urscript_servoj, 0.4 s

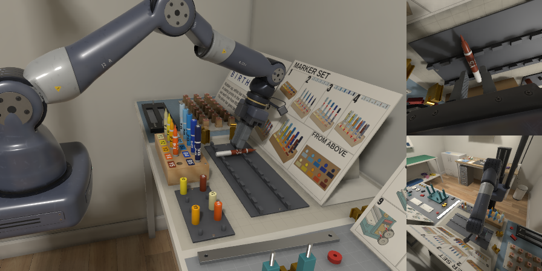R joints -10 69 44 3 89 10, 596 112 53, -37 -1 -93, 0 -100 1, 26. Torso joints 501. Base. Camera 247 -653 441, 27 87 -41, 96 -29 2
servoj([-0.1804, 1.1958, 0.7659, 0.0601, 1.5512, 0.1743])
rq_move(195)
set_torso([0.501])
set_base([0.000, 0.000, 0.0000])

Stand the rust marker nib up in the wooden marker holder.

servoj([-0.1714, 1.3478, 0.5526, 0.0850, 1.7589, 0.1747])
